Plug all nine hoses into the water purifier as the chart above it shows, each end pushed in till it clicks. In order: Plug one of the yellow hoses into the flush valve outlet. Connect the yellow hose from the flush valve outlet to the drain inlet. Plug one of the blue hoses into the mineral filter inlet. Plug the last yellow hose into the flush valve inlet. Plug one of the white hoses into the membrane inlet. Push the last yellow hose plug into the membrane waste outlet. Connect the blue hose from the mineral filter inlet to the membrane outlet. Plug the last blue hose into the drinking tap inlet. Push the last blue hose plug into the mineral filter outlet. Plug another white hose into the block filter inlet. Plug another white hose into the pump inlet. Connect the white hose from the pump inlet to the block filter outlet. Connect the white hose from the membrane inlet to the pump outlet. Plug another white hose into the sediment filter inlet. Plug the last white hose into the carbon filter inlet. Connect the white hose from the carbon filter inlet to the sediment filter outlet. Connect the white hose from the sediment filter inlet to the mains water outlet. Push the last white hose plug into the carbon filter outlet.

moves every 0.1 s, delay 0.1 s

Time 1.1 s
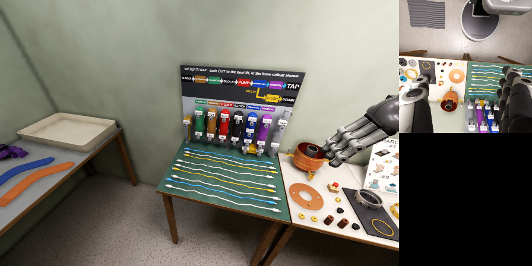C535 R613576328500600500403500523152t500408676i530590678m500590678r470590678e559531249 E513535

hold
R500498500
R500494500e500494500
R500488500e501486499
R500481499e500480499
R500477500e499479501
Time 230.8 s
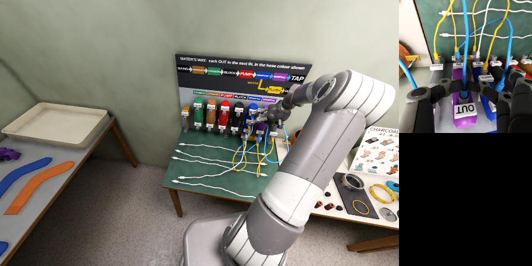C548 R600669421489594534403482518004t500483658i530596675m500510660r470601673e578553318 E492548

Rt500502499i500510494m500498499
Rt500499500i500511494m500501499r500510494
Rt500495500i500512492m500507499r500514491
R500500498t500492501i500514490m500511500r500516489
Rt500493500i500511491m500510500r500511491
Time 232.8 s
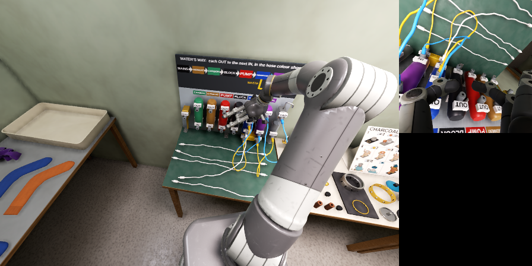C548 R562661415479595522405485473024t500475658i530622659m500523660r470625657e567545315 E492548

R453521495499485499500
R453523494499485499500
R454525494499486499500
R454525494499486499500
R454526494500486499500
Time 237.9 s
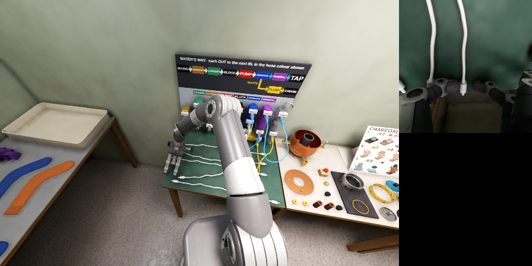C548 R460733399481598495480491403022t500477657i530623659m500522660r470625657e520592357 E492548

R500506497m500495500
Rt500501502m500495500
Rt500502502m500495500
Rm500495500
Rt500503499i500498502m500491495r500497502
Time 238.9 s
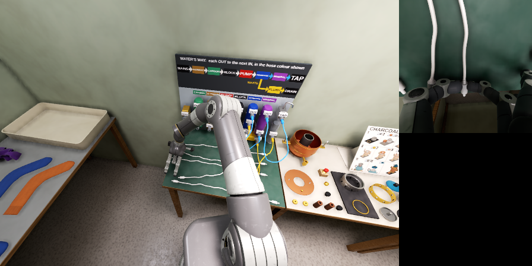C548 R460734399481598494480490403006t500482655i530618663m500512658r470617663e520593357 E492548

R500487499i500492505m500472481r500492505
R500483500t500514493i500492505m500476485r500492505
R500486500t500511495i500492505m500481489r500492505
R500491500t500508497i500492505m500486492r500492505
Rt500507496i500492504r500491504
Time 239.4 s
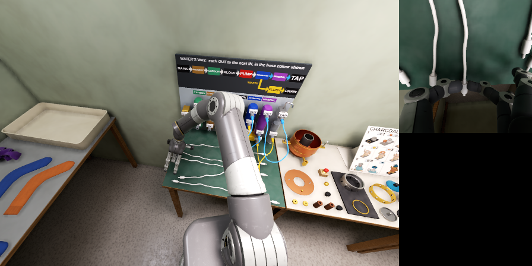C548 R460728399480598493480489403006t500482656i530607670m500512660r470606670e522588356 E492548

Rt500508496i500493504r500494503
Ri500494502r500496502
Ri500496502r500497501
Ri500514492r500513493
Ri500519489r500519489
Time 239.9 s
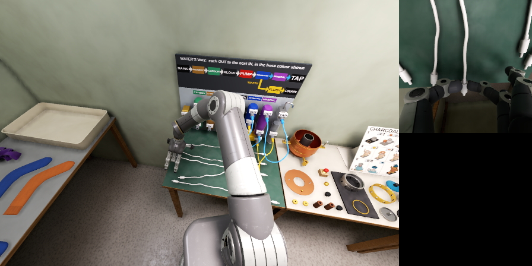C548 R460727399481598493480489403007t500482657i530595676m500512660r470596676e522587355 E492548

Ri500519488r500519488
Ri500518487r500518487
Ri500513490r500514489
Ri500509493
hold
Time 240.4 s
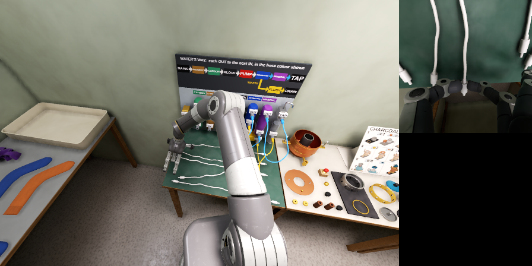C548 R460727399481598493480489403007t500482657i530623658m500512660r470623659e522588356 E492548

hold
hold
hold
R497486500
R494471501500500499500
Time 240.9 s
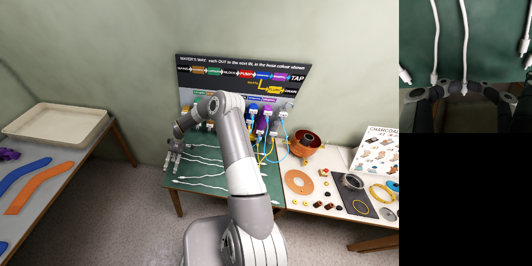C548 R460727398481598493480489403007t500482657i530626656m500512660r470626656e522588355 E492548

R493458503500501498500
R493452503499502498500
R499448505499507498500
R507448506499512498500
R514451507499516499500
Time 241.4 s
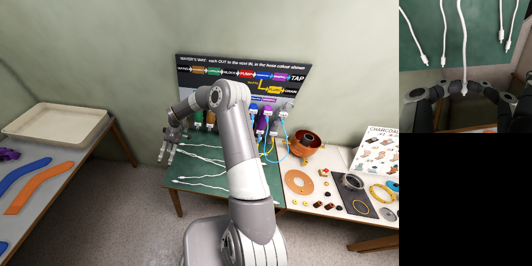C548 R458702400483598494472490405007t500482657i530626656m500512660r470626656e522574349 E492548

R517456508500518500500
R519459509500518500500
R518460508499518500500e505475480
R518460509499518500500
R518461509500518500500
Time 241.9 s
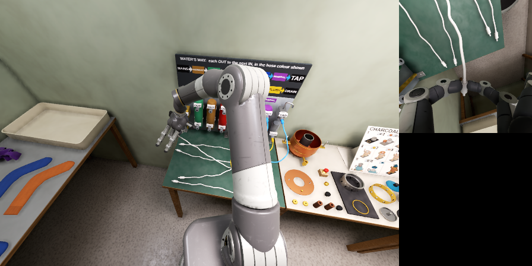C548 R468678405482598500441489420007t500482657i530626656m500512660r470626656e526557337 E492548

R519461508500518499500
R519460508499518499500
R518460509500518500500
R518460509500519500500
R517457508500518500500
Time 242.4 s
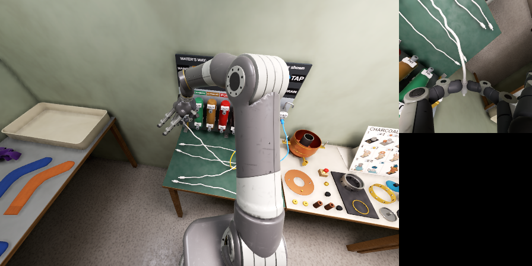C548 R478656410483598506417489445007t500482657i530626656m500512660r470626656e529547326 E492548

R512453508499517500500
R503451508499513499500
R494450507500509499500
R484451505
R478453504
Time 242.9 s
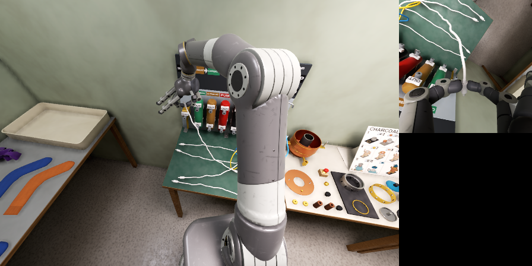C548 R480629414485598510406489468007t500482657i530626656m500512660r470626656e528541318 E492548

R475454503
R474454503
R475454502499499500500
R480456502
R502471499500502500500
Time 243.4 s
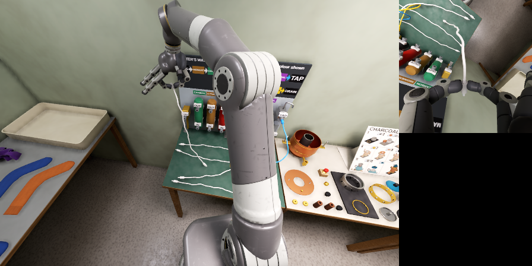C548 R467603415485598510406489467007t500482657i530626656m500512660r470626656e522543320 E492548

R525488496500506500500
R542504493500507500500
R547517493500507500500
R547524494500507500500
R547525493500508500500
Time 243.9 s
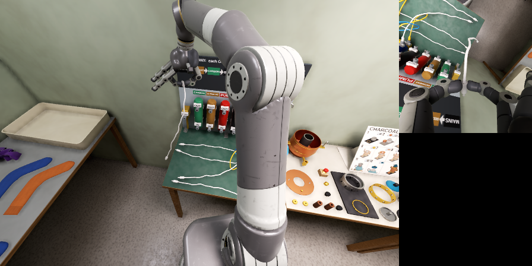C548 R483603413486598512403489477007t500482657i530626655m500512660r470626656e527538314 E492548

R547524493499508500500
R547523493499507500500
R547524493500507500500
R546524493500507499500
R546523493500507499500
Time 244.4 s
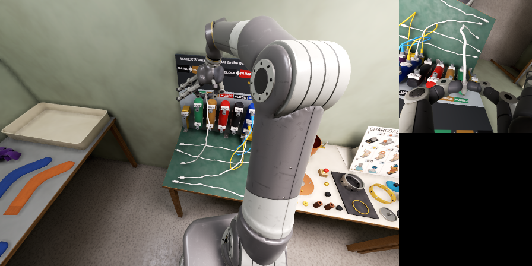C548 R510616409488598513401489492007t500482657i530626655m500512660r470626656e534533304 E492548

R547524493500507500500
R547524493500507500500
R547524493500508500500
R547524493500508499500
R547525493499507499500
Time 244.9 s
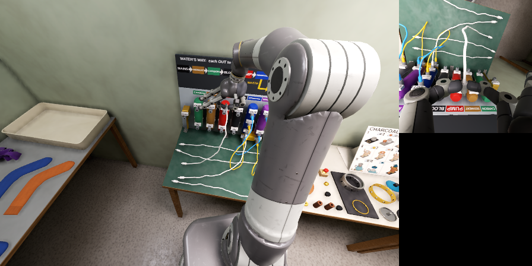C548 R533628406489598515401488504007t500482657i530626655m500512660r470626656e540532301 E492548

R544527492500508500500
R539531491500509500500
R523538489500511500500
R505545489500512499500
R488546489500512499500
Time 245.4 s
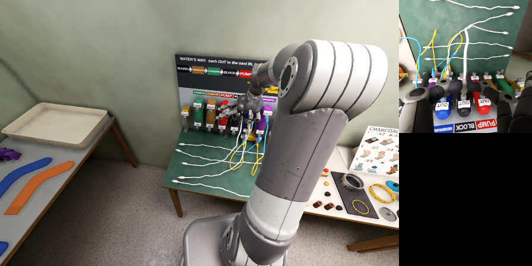C548 R554648400492598516403488523007t500482657i530626655m500512660r470626656e545533303 E492548

R476544489500512499500
R470543488500511499500
R469542489501510500500
R470543490501510500500
R472544492500509500500
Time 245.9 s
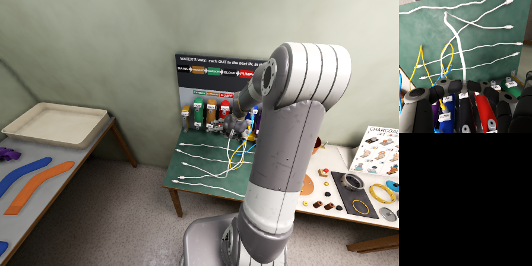C548 R541673395497598517411489544007t500482657i530626655m500512660r470626656e541536310 E492548

R481545500500506501500
R493545510500501502500
R511539521500494504500
R525531530501489504500
R534525535501486505500
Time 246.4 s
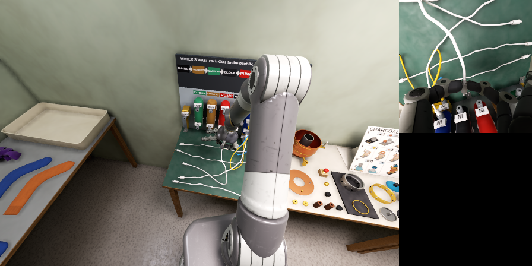C548 R538696400494598517412487545007t500482657i530626655m500512660r470626656e541547327 E492548

R535522536501485505500
R536521537501486504500
R533519535501487504500
R522514528501492503500e522530514
R510509520501497501500
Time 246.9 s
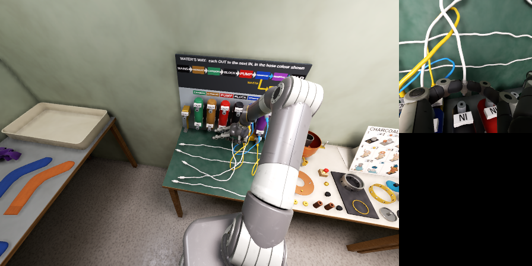C548 R555708418482597514405480522007t500482657i530626655m500512660r470626656e565567340 E492548

R502504512
R501502506
hold
R501500501
hold
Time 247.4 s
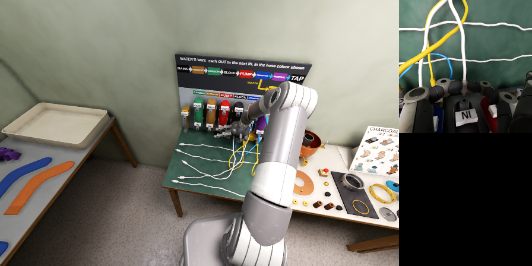C548 R557710423482597514404479520007t500482657i530626655m500512660r470626656e566573343 E492548

hold
hold
R501498504501500500500
R501497507
R501498508
R501500507
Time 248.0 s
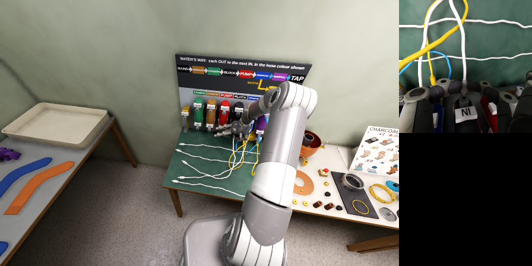C548 R557709425482597515404479520007t500482657i530626655m500512660r470626656e566573344 E492548

R501501505
R500503504
R500503504
R500502503
R501500502
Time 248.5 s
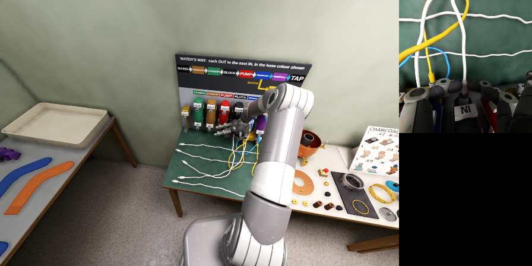C548 R557710428482597515404479520007t500482657i530626655m500512660r470626656e566576345 E492548

R501500502
hold
R500500501
hold
hold
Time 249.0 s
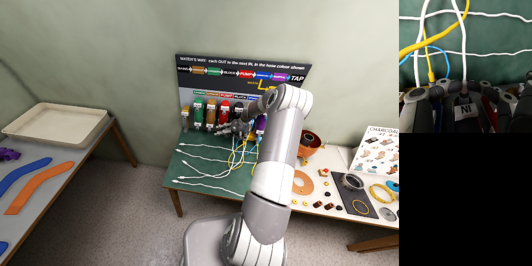C548 R558710429482597515404479520007t500482657i530626655m500512660r470626656e566576345 E492548

R500500502
R501499503
R501499504
R501499505
R501499506
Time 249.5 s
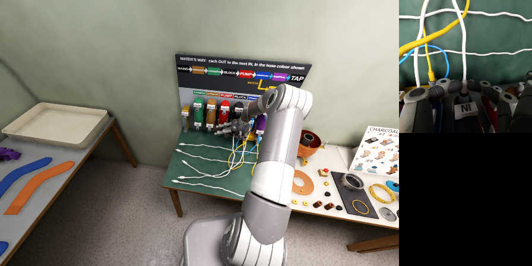C548 R558710429482597515404479520007t500482657i530626655m500512660r470626656e566576346 E492548

R501499507
R501499506
hold
hold
R501499502t500495501i500499501m500510500r500499501
R500500500502499500500t500494502m500512500
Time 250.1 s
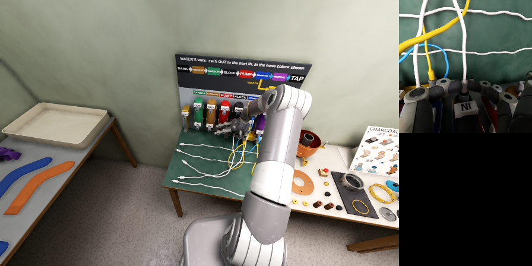C548 R558710430482597515404479520007t500482657i530626656m500512660r470626656e565577346 E492548

R499503496506500500500t500493502m500513500
R499506493510501499500t500494501i500499501m500505500
R499505492512501498500m500499500
R499505493512501498500
R499503496t500500501
